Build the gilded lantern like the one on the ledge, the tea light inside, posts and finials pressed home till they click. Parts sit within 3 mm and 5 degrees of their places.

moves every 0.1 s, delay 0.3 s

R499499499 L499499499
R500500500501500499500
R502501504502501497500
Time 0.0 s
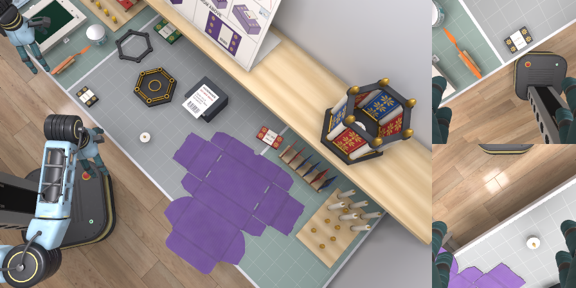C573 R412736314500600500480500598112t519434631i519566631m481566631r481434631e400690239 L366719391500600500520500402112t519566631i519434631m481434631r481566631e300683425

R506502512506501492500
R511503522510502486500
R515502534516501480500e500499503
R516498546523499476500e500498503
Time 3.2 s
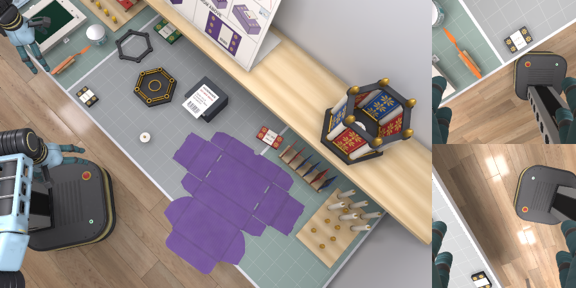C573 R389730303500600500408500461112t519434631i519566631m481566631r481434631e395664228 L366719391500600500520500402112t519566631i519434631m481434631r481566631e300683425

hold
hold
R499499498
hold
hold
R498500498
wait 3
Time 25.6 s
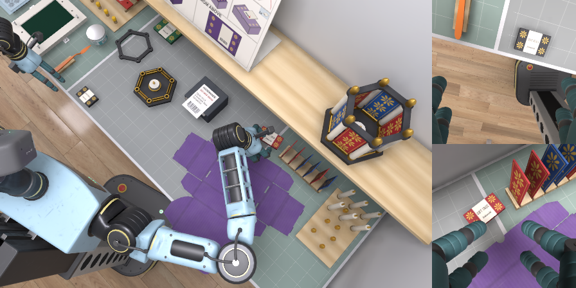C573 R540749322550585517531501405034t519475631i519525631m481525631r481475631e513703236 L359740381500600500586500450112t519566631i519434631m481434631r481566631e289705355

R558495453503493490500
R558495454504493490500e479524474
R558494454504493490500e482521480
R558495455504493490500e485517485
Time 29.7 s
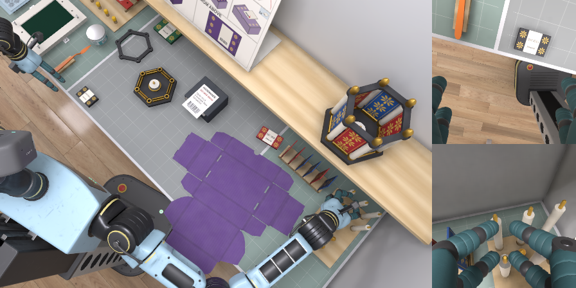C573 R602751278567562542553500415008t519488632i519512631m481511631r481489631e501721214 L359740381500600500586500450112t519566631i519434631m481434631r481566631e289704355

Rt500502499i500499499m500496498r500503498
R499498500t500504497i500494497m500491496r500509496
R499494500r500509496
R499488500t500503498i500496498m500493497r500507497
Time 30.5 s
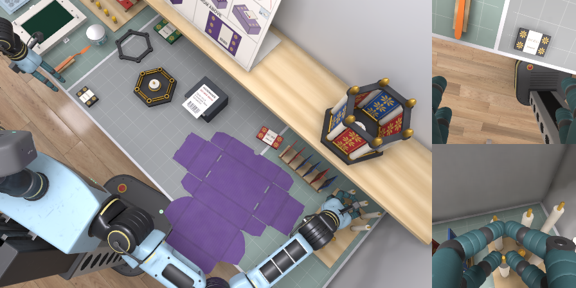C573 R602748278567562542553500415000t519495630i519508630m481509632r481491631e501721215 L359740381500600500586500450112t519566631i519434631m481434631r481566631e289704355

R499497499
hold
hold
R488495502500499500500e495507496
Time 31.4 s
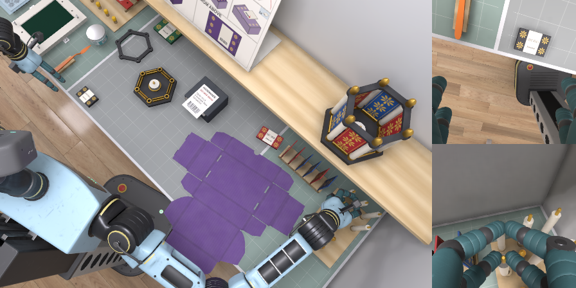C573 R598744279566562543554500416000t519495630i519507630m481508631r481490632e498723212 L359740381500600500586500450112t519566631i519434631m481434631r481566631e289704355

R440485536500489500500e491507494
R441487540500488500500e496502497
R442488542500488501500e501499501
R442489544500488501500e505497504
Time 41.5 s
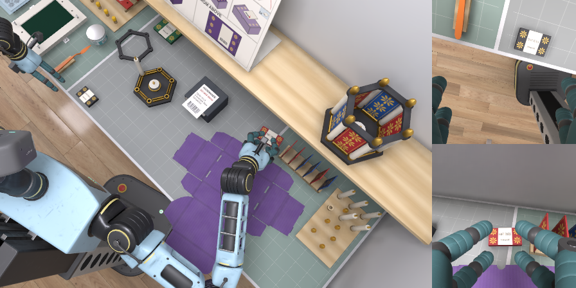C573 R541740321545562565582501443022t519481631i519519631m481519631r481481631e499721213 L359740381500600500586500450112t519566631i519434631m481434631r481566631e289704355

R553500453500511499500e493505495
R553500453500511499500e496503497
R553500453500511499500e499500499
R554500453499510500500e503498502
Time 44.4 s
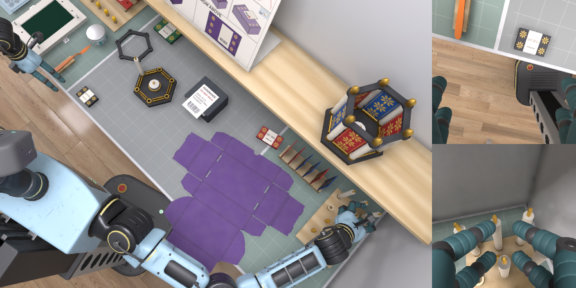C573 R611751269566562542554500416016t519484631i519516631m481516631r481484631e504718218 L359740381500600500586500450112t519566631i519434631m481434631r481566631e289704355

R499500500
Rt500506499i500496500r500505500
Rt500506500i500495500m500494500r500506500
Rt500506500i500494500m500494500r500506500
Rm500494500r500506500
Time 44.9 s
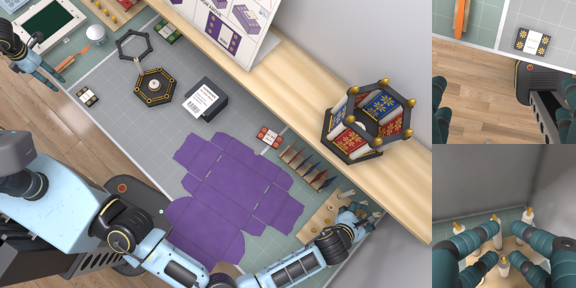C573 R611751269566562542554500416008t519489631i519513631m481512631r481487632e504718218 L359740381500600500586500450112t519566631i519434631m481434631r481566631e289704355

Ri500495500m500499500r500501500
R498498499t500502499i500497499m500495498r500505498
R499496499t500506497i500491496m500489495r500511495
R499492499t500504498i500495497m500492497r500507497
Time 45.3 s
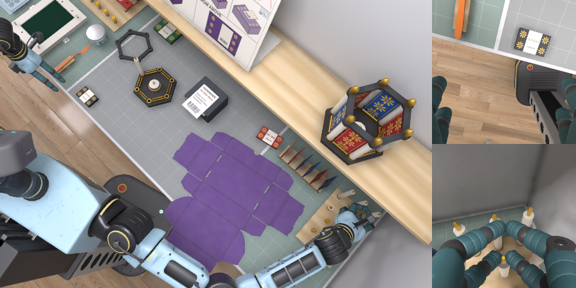C573 R611751269566562542554500416000t519495632i519509632m481509633r481490632e504718218 L359740381500600500586500450112t519566631i519434631m481434631r481566631e289704355

R499484500m500493497
R498479500
R498482500
hold
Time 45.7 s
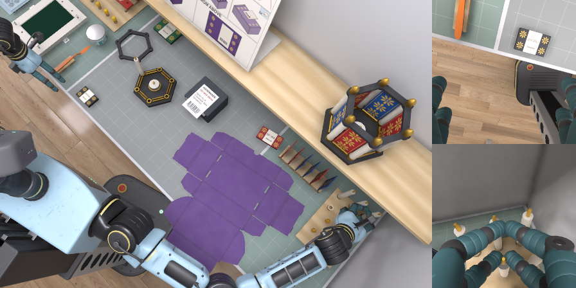C573 R611750269566562542554500416000t519495631i519508631m481508632r481491632e504718218 L359740381500600500586500450112t519566631i519434631m481434631r481566631e289704355

hold
Rt500502499i500496498
hold
hold
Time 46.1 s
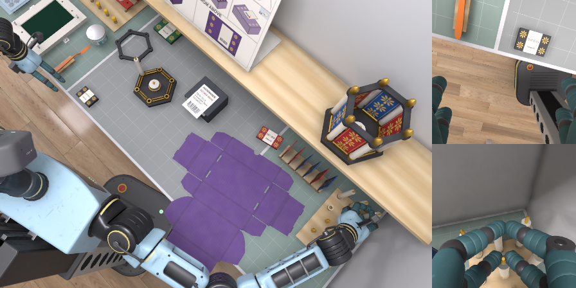C573 R611745269566562542554500416000t519495631i519508631m481508632r481491632e504717218 L359740381500600500586500450112t519566631i519434631m481434631r481566631e289704355

R488496505e495508495
R475493511e490513489
R458490518500498500500e482519482
R446487522500496500500e479520480
R438485526500494500500e478518480
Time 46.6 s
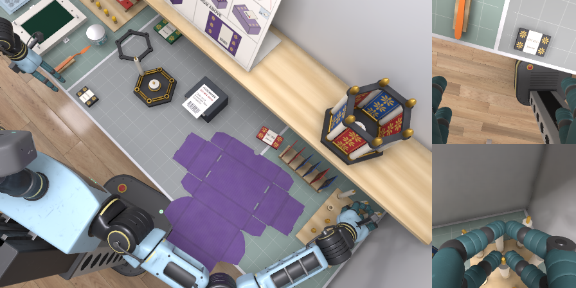C573 R609744271566562542554500416000t519495631i519508631m481508632r481491632e502719216 L359740381500600500586500450112t519566631i519434631m481434631r481566631e289704355

R436484530500493500500e480515483
R436485534500492500500e484510487
R438486538500491500500i500497498e488507491
R439487541500491501500e494504496
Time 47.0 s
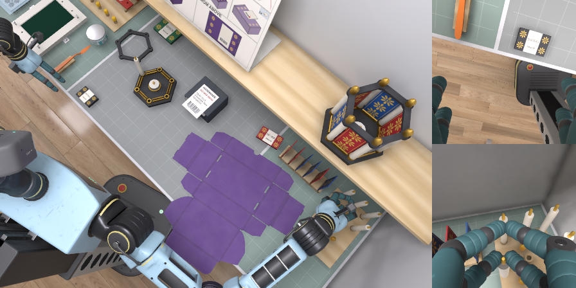C573 R590740279565561545558500418000t519495631i519508631m481508632r481491632e495725210 L359740381500600500586500450112t519566631i519434631m481434631r481566631e289704355

R441488544500491501500e499500499
R442488546500490501500e505496504
R443489548500490501500e509492506
R444489548500490501500e512491508
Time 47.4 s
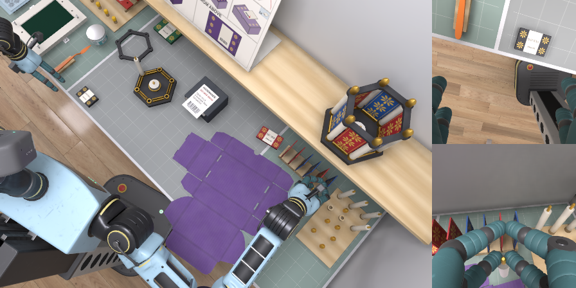C573 R573736290561561550564499423000t519495631i519509630m481508632r481491632e493727208 L359740381500600500586500450112t519566631i519434631m481434631r481566631e289704355

R444489549501490501500e516488513
R445489549501490501500e519485516
R445489549500490500500e522480520
R445490549500490500500e524476525
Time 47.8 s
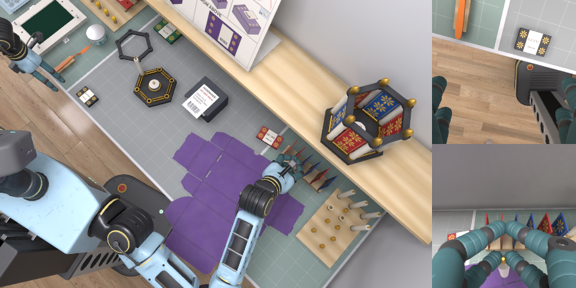C573 R553732308555562557572499431000t519495631i519509630m481508632r481491632e496724210 L359740381500600500586500450112t519566631i519434631m481434631r481566631e289704355

R444490548500490500500
R444490548500490501500
R444490547500491501500
R443490546501491501500
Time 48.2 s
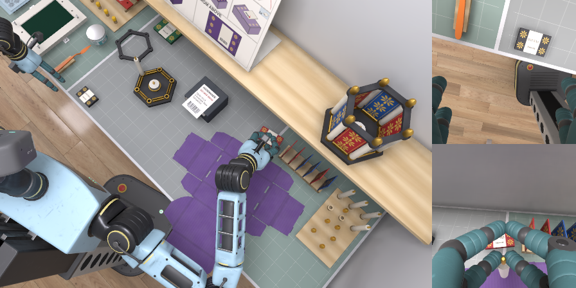C573 R537729323549561561578499438000t519495631i519509630m481508632r481491632e501719215 L359740381500600500586500450112t519566631i519434631m481434631r481566631e289704355

R442491545501491500500
R441492543501490500500
R439494541500490500500e510460552
R438496539500491501500i500496499
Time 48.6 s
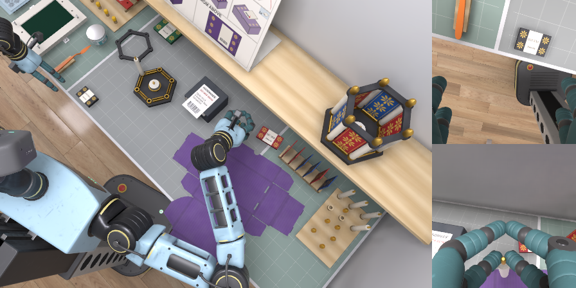C573 R519726338543562566584500446000t519495631i519509630m481508632r481491632e510708227 L359740381500600500586500450112t519566631i519434631m481434631r481566631e289704355

R437497536500491500500
R436499535500491500500
R435502534501491500500
R435505533501491501500e487474561
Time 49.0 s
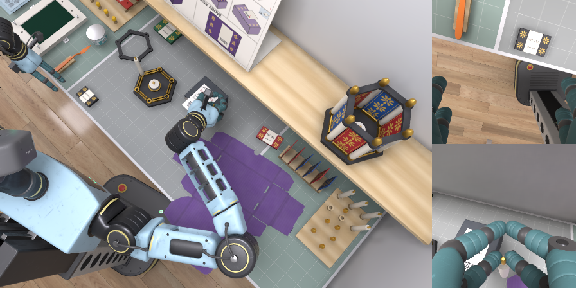C573 R496724354535562570590499456000t519495631i519509631m481508632r481491632e514693248 L359740381500600500586500450112t519566631i519434631m481434631r481566631e289704355

R435507533501491501500
R435509533500491501500
R435510532500491500500
R436511532500491500500e470491559
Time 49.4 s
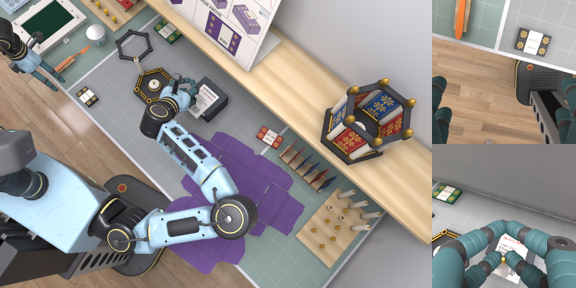C573 R478725364529562573593499463000t519495631i519509631m481508632r481491632e512686263 L359740381500600500586500450112t519566631i519434631m481434631r481566631e289704355

R436512532501490500500e467495556
R436515532501490501500e465500553
R438518531501490501500e462505551
R441522530501491501500
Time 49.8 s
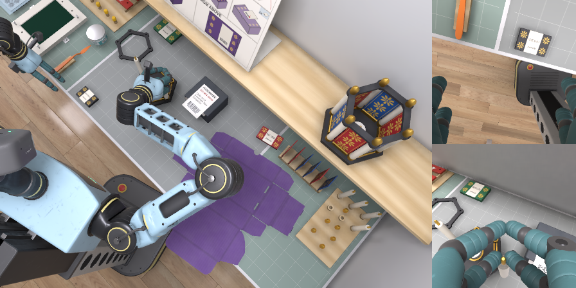C573 R457729375522562575596499472000t519495631i519509631m481508632r481491632e504680284 L359741382500600500586500450112t519566631i519434631m481434631r481566631e289704355

R447526527501491500500
R460527520501493500500
R475525512
R488516505
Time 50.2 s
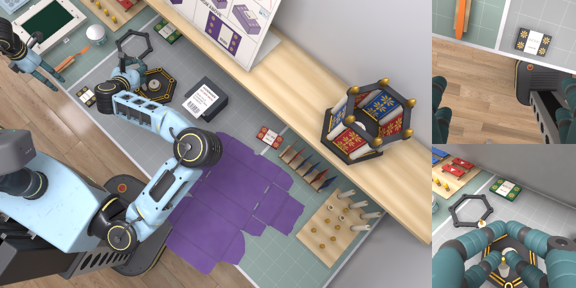C573 R436735386514562577598500482000t519495631i519509631m481508632r481491632e492681301 L358741382500600500586500450112t519566631i519434631m481434631r481566631e289704355

R496508501
hold
hold
Rt500501499
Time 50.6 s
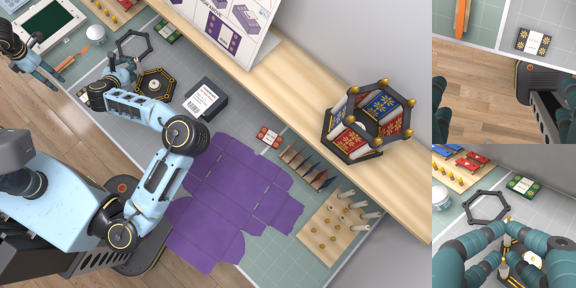C573 R427743390511562578599500487000t519495631i519509631m481508632r481491632e484686310 L359741382500600500586500450112t519566631i519434631m481434631r481566631e289704355

hold
hold
R501499499t500502499
R502499498
hold
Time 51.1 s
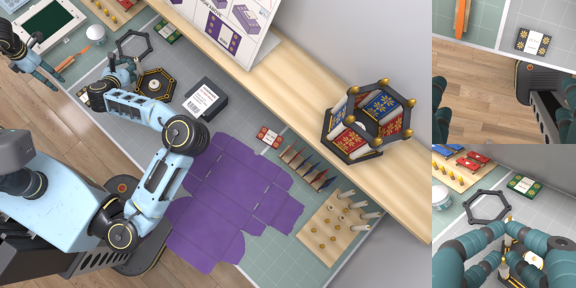C573 R427743390511561578599500487000t519495631i519508631m481508632r481491632e484686310 L358741382500600500586500450112t519566631i519434631m481434631r481566631e289704355

R502499498
hold
hold
hold
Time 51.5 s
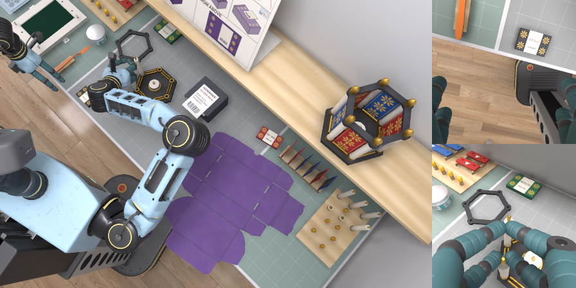C573 R427743390510561578599500487000t519495631i519508631m481508632r481491632e484686310 L359741382500600500586500450112t519566631i519434631m481434631r481566631e289704355

R501503499
R501506499
R500508499
R500508499
R500508499
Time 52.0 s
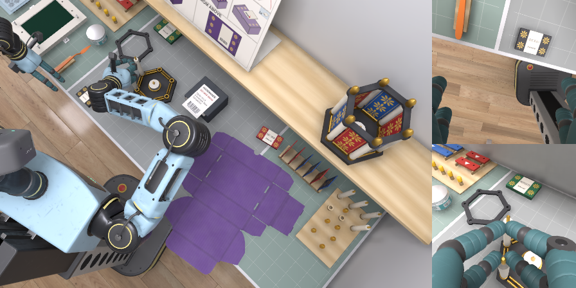C573 R428744390511561578599500487000t519495631i519508631m481508632r481491632e484686310 L358741382500600500586500450112t519566631i519434631m481434631r481566631e289704355

R500509499
R501509498
R501509498
R501510498
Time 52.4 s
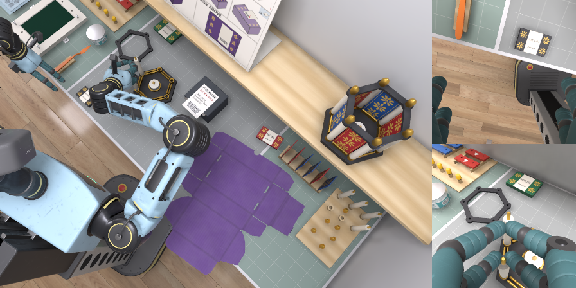C573 R428747391511561578599500487000t519495631i519508631m481508632r481491632e484688311 L358741382500600500586500450112t519566631i519434631m481434631r481566631e289704355

R501510499
R501511499
R501512499
R501512500
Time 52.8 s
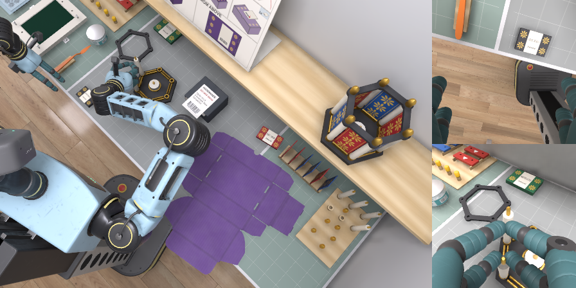C573 R428749391511561579599500487000t519495631i519508631m481508632r481491632e484689311 L358740381500600500586500450112t519566631i519434631m481434631r481566631e289704355

hold
hold
R501506499
R501500499
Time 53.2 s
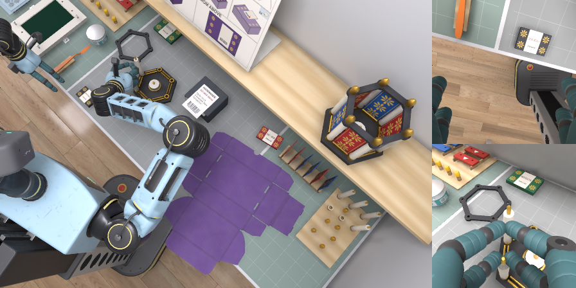C573 R428749390510561579599500487000t519495631i519508631m481507631r481491631e484690311 L358740381500600500586500450112t519566631i519434631m481434631r481566631e289704355

R501495499
R501492498499500500500
R501492498
R500493498
hold
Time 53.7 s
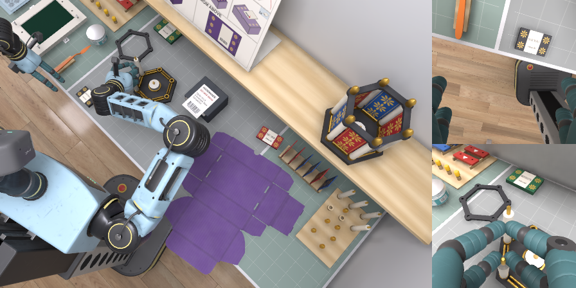C573 R428749391510561578599500487000t519495631i519508631m481507631r481490631e484690311 L358741382500600500586500450112t519566631i519434631m481434631r481566631e289704355

Rr500507497
hold
hold
R500497498t500501499i500498499m500497498r500505498
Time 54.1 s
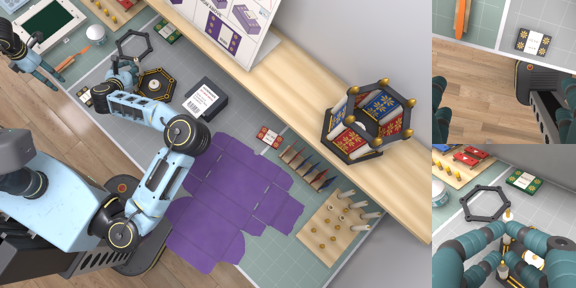C573 R428748391510562578599500487000t519495631i519508631m481507631r481491632e484689311 L359741382500600500586500450112t519566631i519434631m481434631r481566631e289704355

R501494497t500495500i500503500m500503499r500499499
R501486494t500488501i500509501m500510500r500492500e502490495
R505479489t500487501i500511501m500512500r500490500e505486490
R517474482501502500500e513483482
R532475476501505500500i500505500
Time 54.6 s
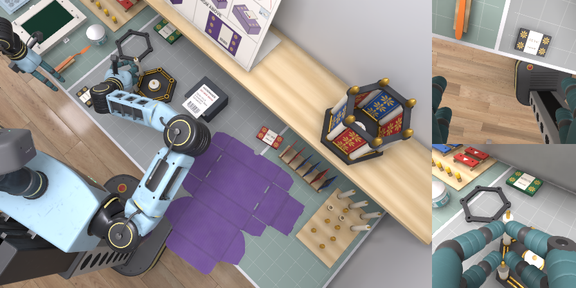C573 R428746391510562578599500487000t519493630i519509631m481508631r481490631e484688311 L359741382500600500586500450112t519566631i519434631m481434631r481566631e289704355

R548480473501508500500m500502500
R557487471501509500500
R563493471501509500500
R565497472501509499500e535503453
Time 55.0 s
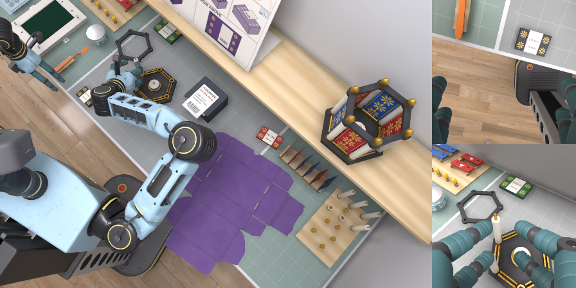C573 R434739385513561578599500484021t519481631i519519632m481519631r481481632e488683305 L358741382500600500586500450112t519566631i519434631m481434631r481566631e289704355

R566500472501509499500e531505451
R565502473501509499500
R565503473501509500500
R566503472501509500500
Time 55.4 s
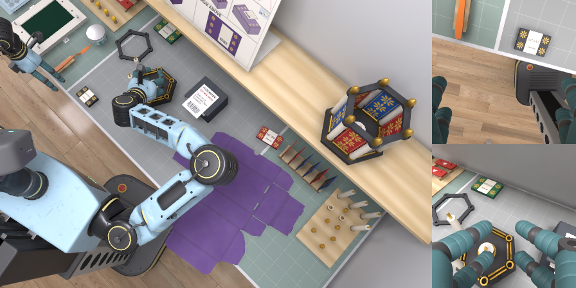C573 R457736375521559578596500474022t519481631i519519631m481519631r481481632e503683287 L359741382500600500586500450112t519566631i519434631m481434631r481566631e289705355

R566503472501509499500
R565504471501510499500e515519444
R564504471501510499500e510520445
R563503470501509499500e506522443
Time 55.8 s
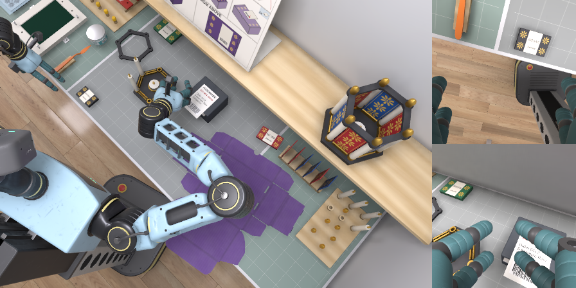C573 R476737368528559576594501466022t519481631i519519631m481519631r481481632e510687273 L359741382500600500586500450112t519566631i519434631m481434631r481566631e289705355

R562503467501509499500e502526442
R561503465501509499500
R559503463501509499500
R558504461501509499500
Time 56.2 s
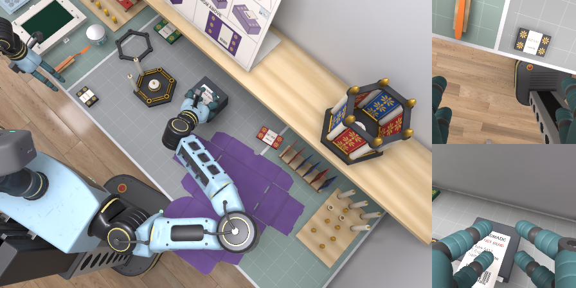C573 R500738357536557573589500455022t519481631i519519631m481519631r481481632e515696249 L359741381500600500586500450112t519566631i519434631m481434631r481566631e289705355

R557503460501509499500
R557503459501509499500
R557503458501509499500
R556503458501509499500
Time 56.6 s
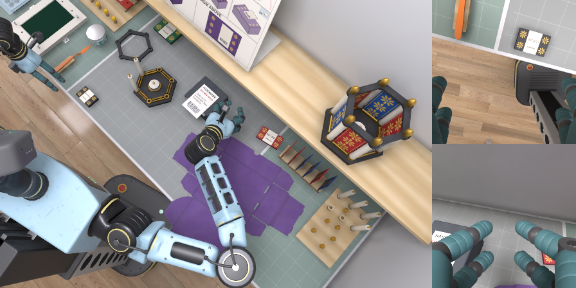C573 R519739345544556570585500447022t519481631i519519631m481519631r481481632e512707231 L359740381500600500586500450112t519566631i519434631m481434631r481566631e289705355

R556502458501509498500
R556502458501509498500
R556502458501509498500
R556502458501509499500e485512484
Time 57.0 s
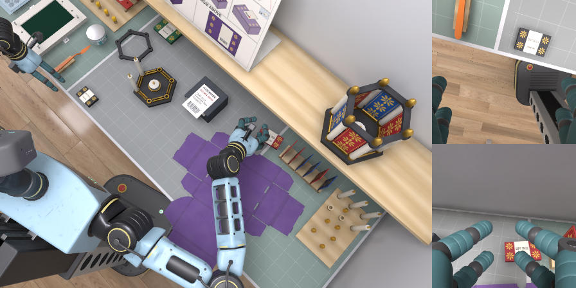C573 R536740333550555567580501440022t519481631i519519631m481519631r481481632e506714221 L359740381500600500586500450112t519566631i519434631m481434631r481566631e289704355

R556502458501510499500e487510486
R556502458501510499500e490508490
R556502458501509498500e493507494
R556502458500509498500
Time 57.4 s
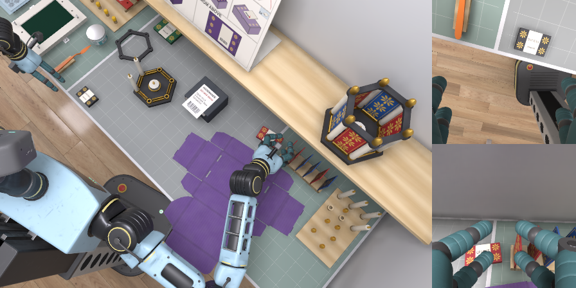C573 R555741320557554563574500433022t519481631i519519631m481519631r481481632e500718213 L359740381500600500586500450112t519566631i519434631m481434631r481566631e289704355

R556501459501509498500
R556501460501509499500
R557501461501509499500e506496506
R558501463501509499500e510494510
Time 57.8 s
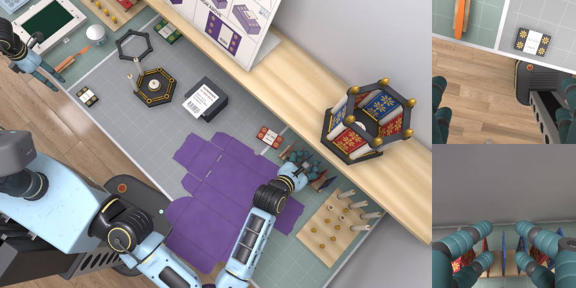C573 R573742306563552557567500426022t519481631i519519631m481519631r481481632e497721211 L359740381500600500586500450112t519566631i519434631m481434631r481566631e289704355

R558501467501509498500e513492514
R555501471500509498500e515490517
R546501478
R534501485
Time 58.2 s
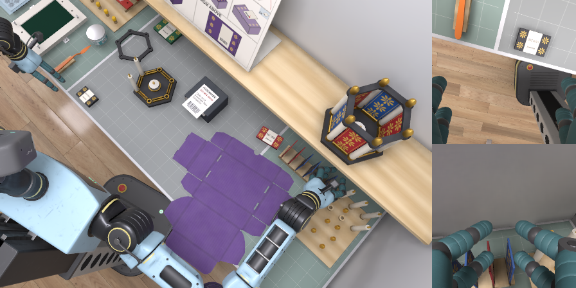C573 R593743293569551551560501420022t519481631i519519631m481519631r481481632e499719212 L359740381500600500586500450112t519566631i519434631m481434631r481566631e289704355

R520500492500502499500
hold
hold
R500499500
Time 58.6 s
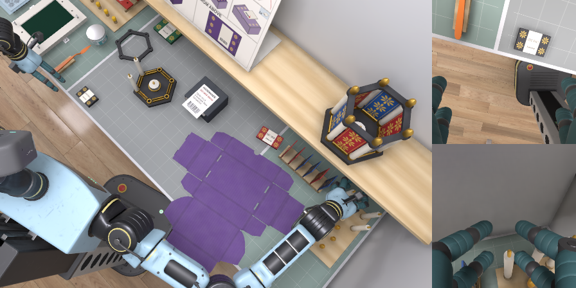C573 R608744286572551547554500416022t519481631i519519631m481519631r481481632e504716217 L359740381500600500586500450112t519566631i519434631m481434631r481566631e289704355

hold
hold
R502505502t500503499i500496499m500497499r500505499
R505511503t500506498i500491497m500492498r500510497
R506515504t500502499i500497499m500498499r500504499
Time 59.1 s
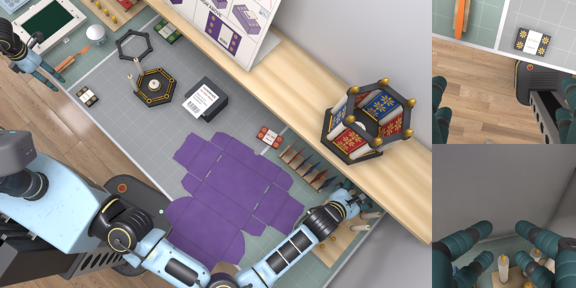C573 R609744286573550546554500416022t519481631i519519631m481519631r481481632e505715219 L359740381500600500586500450112t519566631i519434631m481434631r481566631e289704355

R505514503t500504499i500494498m500494498r500506498
R503511502t500499500i500500501m500500501r500500501
R501508501t500503500i500495499m500495499r500505499
Rt500498501i500503501m500503501r500496501
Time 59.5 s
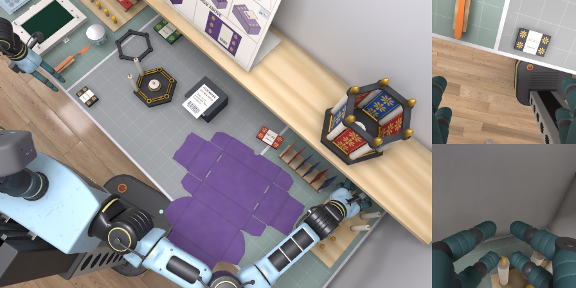C573 R611747287573550546554500416013t519485630i519514630m481515630r481487630e506714220 L359740381500600500586500450112t519566631i519434631m481434631r481566631e289704355

Ri500503501m500503501r500496501
hold
hold
hold
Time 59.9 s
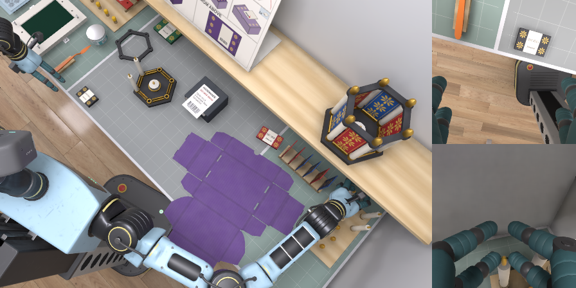C573 R612750287573550546554500416011t519485630i519513630m481513630r481488630e507713222 L359740381500600500586500450112t519566631i519434631m481434631r481566631e289704355

hold
R498499500
R497499500
hold
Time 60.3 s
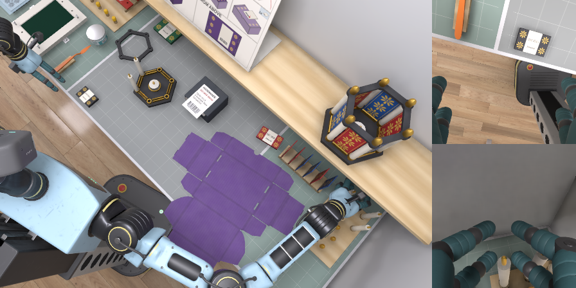C573 R612750288573550546554500416015t519484631i519515631m481516631r481485631e507713222 L359740381500600500586500450112t519566631i519434631m481434631r481566631e289704355

hold
hold
hold
Rt500504500i500496500m500496500r500505500
